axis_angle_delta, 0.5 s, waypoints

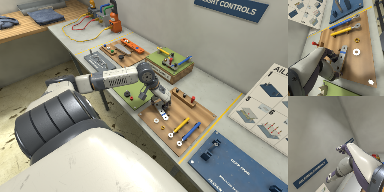R 478 -427 529, 94 20 -26, 29 -89 36, 96, tips 15 -12 123, 21 106 124, 4 106 125, -13 107 122, -28 104 102. L 437 326 23, -1 16 -99, -56 81 14, 41, tips 15 -16 125, 24 -72 126, 6 -72 126, -10 -40 66, -21 -39 59. Base. Head 49 50. Camera 100 58 605, 42 49 -77, 76 -65 0

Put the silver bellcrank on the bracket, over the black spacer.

right position: 0.0 0.0 0.0
left position: 0.0 0.0 0.0; gripper: 2.2; thumb: 0.2 -3.1 -0.9; index: -0.2 1.5 -0.4; middle: 0.0 1.5 -0.6; ring: 0.0 0.0 -0.6; little: 0.1 -0.1 -0.4
base: 0.0 0.0 0.0
head: -0.1 0.0
